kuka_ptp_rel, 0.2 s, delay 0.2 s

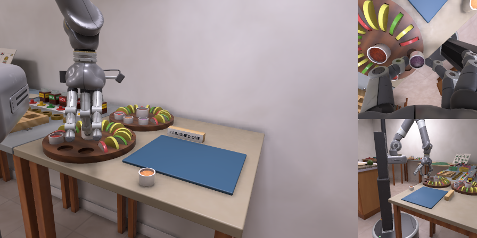R joints -1 28 -39 138 26 32 113, 335 -204 108, -6 0 -100, -99 12 6, 38, tips 0 -32 176, 30 111 167, 0 29 178, -30 111 167. Torso joints 871. Base. Camera -326 -196 333, 88 -38 -29, -38 -92 7

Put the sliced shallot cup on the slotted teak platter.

PTP_REL {A1 3.77, A2 2.07, A3 4.43, A4 -0.38, A5 2.65, A6 -3.04, A7 -0.50}
GRIP(23.1)
